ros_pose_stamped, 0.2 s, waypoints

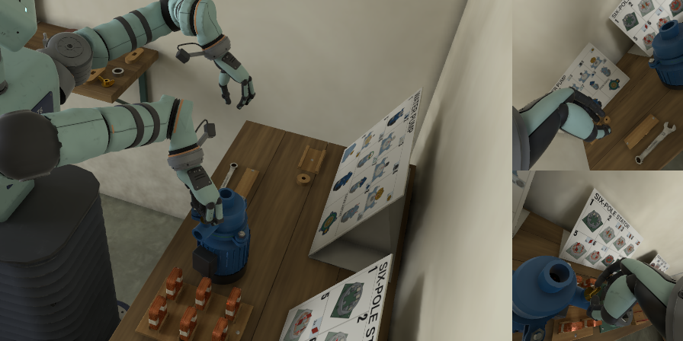R 513 -78 211, 0 -1 -100, 74 -67 0, 7, tips 10 24 91, 16 51 92, 5 36 57. L 481 237 267, 0 1 -100, -99 14 0, 16, tips 13 -25 105, 18 -53 105, 3 -54 105. Base. Camera 702 -716 938, -12 74 -67, 97 23 8
right_pose: {position: {x: 0.5128, y: -0.0781, z: 0.2113}, orientation: {x: 0.913, y: 0.407, z: -0.002, w: 0.003}}
right_gripper: {position: 0.0068}
right_thumb: {thumb_x: 0.0102, thumb_y: 0.0243, thumb_z: 0.0911}
right_index: {index_x: 0.0161, index_y: 0.0510, index_z: 0.0919}
right_middle: {middle_x: 0.0055, middle_y: 0.0363, middle_z: 0.0572}
left_pose: {position: {x: 0.4813, y: 0.2369, z: 0.2668}, orientation: {x: -0.657, y: 0.754, z: 0.003, w: 0.002}}
left_gripper: {position: 0.0158}
left_thumb: {thumb_x: 0.0126, thumb_y: -0.0250, thumb_z: 0.1047}
left_index: {index_x: 0.0176, index_y: -0.0532, index_z: 0.1054}
left_middle: {middle_x: 0.0031, middle_y: -0.0536, middle_z: 0.1051}
base: {forward: 0.0000, left: 0.0000, turn_left: 0.000}

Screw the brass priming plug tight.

right_pose: {position: {x: 0.5123, y: -0.0785, z: 0.2109}, orientation: {x: 0.914, y: 0.407, z: -0.003, w: 0.003}}
right_gripper: {position: 0.0000}
right_thumb: {thumb_x: 0.0150, thumb_y: 0.0324, thumb_z: 0.0879}
right_index: {index_x: 0.0165, index_y: 0.0451, index_z: 0.0887}
right_middle: {middle_x: 0.0055, middle_y: 0.0364, middle_z: 0.0552}
left_pose: {position: {x: 0.4812, y: 0.2365, z: 0.2669}, orientation: {x: -0.657, y: 0.754, z: 0.003, w: 0.003}}
left_gripper: {position: 0.0157}
left_thumb: {thumb_x: 0.0125, thumb_y: -0.0252, thumb_z: 0.1047}
left_index: {index_x: 0.0180, index_y: -0.0532, index_z: 0.1054}
left_middle: {middle_x: 0.0032, middle_y: -0.0537, middle_z: 0.1051}
